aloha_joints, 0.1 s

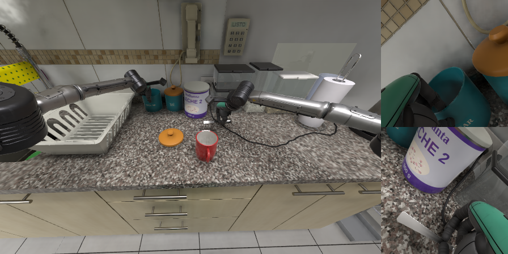R joints 98 43 -95 90 -118 59 -129, 629 -157 938, 1 -1 -100, 100 8 1, 0, tips 18 36 106, 19 53 106, 7 45 63, -10 43 56, -22 42 51. L joints 104 23 -110 52 60 -42 62, 788 205 983, 30 5 -95, -94 -18 -30, 0, tips 16 -38 124, 17 -51 126, 6 -45 63, -10 -43 56, -22 -42 51. Torso joints 244. Camera 145 -2 1307, 77 -2 -63, -3 -100 0
[1.813, 0.401, -1.922, 0.900, 1.042, -0.736, 1.074, 0.00, 0.016, -0.038, 0.124, 0.017, -0.051, 0.126, 0.006, -0.045, 0.063, -0.010, -0.043, 0.056, -0.022, -0.042, 0.051, 1.704, 0.749, -1.663, 1.570, -2.065, 1.031, -2.246, 0.00, 0.018, 0.036, 0.106, 0.019, 0.053, 0.106, 0.007, 0.045, 0.063, -0.010, 0.043, 0.056, -0.022, 0.042, 0.051, 0.244]

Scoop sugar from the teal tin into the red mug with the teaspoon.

[1.814, 0.403, -1.923, 0.904, 1.036, -0.734, 1.081, 0.00, 0.018, -0.051, 0.120, 0.019, -0.042, 0.122, 0.006, -0.045, 0.063, -0.010, -0.044, 0.056, -0.021, -0.041, 0.051, 1.723, 0.694, -1.668, 1.596, -2.154, 1.197, -1.959, 0.00, 0.019, 0.042, 0.103, 0.019, 0.050, 0.106, 0.007, 0.045, 0.063, -0.011, 0.042, 0.056, -0.021, 0.041, 0.052, 0.244]
